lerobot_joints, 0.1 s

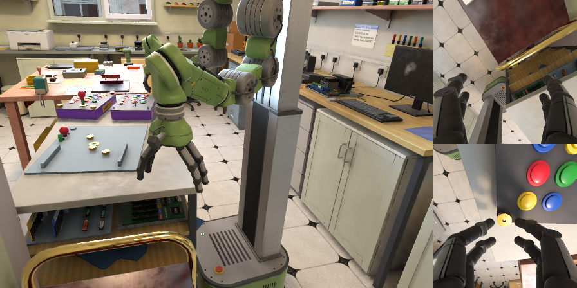R joints 62 3 43 70 119 143 73, 286 -623 82, -3 -13 -99, 98 -22 0, 34, tips 19 -25 146, 18 25 147, -18 25 146, -18 -25 146. L joints 38 -12 82 45 116 152 -140, 417 462 138, 0 0 -100, 79 -62 0, 126, tips 18 74 147, 18 -74 147, -18 -74 147, -18 74 147. Torso joints 751. Base. Camera 536 1050 494, -33 -85 -41, -94 34 3
{"right_j1.pos": 61.7, "right_j2.pos": 3.0, "right_j3.pos": 43.2, "right_j4.pos": 70.2, "right_j5.pos": 118.8, "right_j6.pos": 142.5, "right_j7.pos": 72.9, "right_grip.pos": 27, "right_thumb_x.pos": 19.0, "right_thumb_y.pos": -25.1, "right_thumb_z.pos": 146.4, "right_index_x.pos": 18.4, "right_index_y.pos": 25.1, "right_index_z.pos": 146.9, "right_middle_x.pos": -18.4, "right_middle_y.pos": 24.7, "right_middle_z.pos": 146.5, "right_ring_x.pos": -18.4, "right_ring_y.pos": -24.9, "right_ring_z.pos": 146.1, "left_j1.pos": 38.3, "left_j2.pos": -12.3, "left_j3.pos": 81.7, "left_j4.pos": 45.0, "left_j5.pos": 116.4, "left_j6.pos": 152.2, "left_j7.pos": -140.0, "left_grip.pos": 100, "left_thumb_x.pos": 18.4, "left_thumb_y.pos": 74.0, "left_thumb_z.pos": 146.6, "left_index_x.pos": 18.4, "left_index_y.pos": -74.1, "left_index_z.pos": 146.5, "left_middle_x.pos": -18.4, "left_middle_y.pos": -74.1, "left_middle_z.pos": 146.5, "left_ring_x.pos": -18.4, "left_ring_y.pos": 74.1, "left_ring_z.pos": 146.5, "t1.pos": 750.7, "forward.pos": 0.0, "left.pos": 0.0, "turn_left.pos": 0.0}

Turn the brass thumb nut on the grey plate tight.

{"right_j1.pos": 62.6, "right_j2.pos": 0.8, "right_j3.pos": 46.3, "right_j4.pos": 68.6, "right_j5.pos": 126.1, "right_j6.pos": 138.2, "right_j7.pos": 45.9, "right_grip.pos": 27, "right_thumb_x.pos": 19.6, "right_thumb_y.pos": -25.9, "right_thumb_z.pos": 145.9, "right_index_x.pos": 18.4, "right_index_y.pos": 25.0, "right_index_z.pos": 146.9, "right_middle_x.pos": -18.4, "right_middle_y.pos": 24.5, "right_middle_z.pos": 146.6, "right_ring_x.pos": -18.4, "right_ring_y.pos": -24.6, "right_ring_z.pos": 146.2, "left_j1.pos": 38.3, "left_j2.pos": -12.2, "left_j3.pos": 81.6, "left_j4.pos": 45.0, "left_j5.pos": 116.4, "left_j6.pos": 152.2, "left_j7.pos": -140.0, "left_grip.pos": 100, "left_thumb_x.pos": 18.4, "left_thumb_y.pos": 74.0, "left_thumb_z.pos": 146.6, "left_index_x.pos": 18.4, "left_index_y.pos": -74.1, "left_index_z.pos": 146.5, "left_middle_x.pos": -18.4, "left_middle_y.pos": -74.1, "left_middle_z.pos": 146.5, "left_ring_x.pos": -18.4, "left_ring_y.pos": 74.1, "left_ring_z.pos": 146.5, "t1.pos": 750.8, "forward.pos": 0.0, "left.pos": 0.1, "turn_left.pos": 0.0}
